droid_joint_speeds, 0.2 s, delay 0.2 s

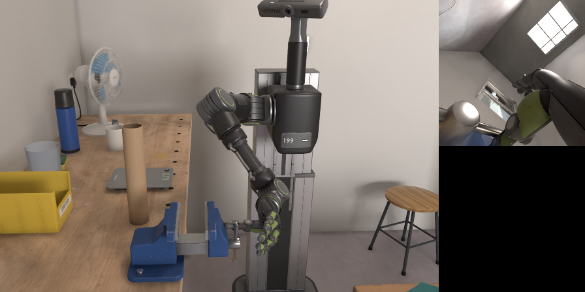R joints 114 34 33 99 2 73 -135, 640 -229 981, 55 -84 1, 84 55 0, 83, tips 16 -17 108, 25 100 110, 7 102 114, -11 102 110, -29 98 91. Torso joints 759. Camera 1442 -327 1498, -94 4 -34, 5 100 0

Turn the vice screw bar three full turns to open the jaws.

[-0.57, -0.17, 0.06, -0.30, -0.09, 0.30, 0.18, 0.01, 0.006, 0.024, 0.006, 0.000, 0.000, 0.000, 0.000, 0.000, 0.000, 0.000, 0.000, 0.000, 0.000, 0.000, 0.000, -0.006]
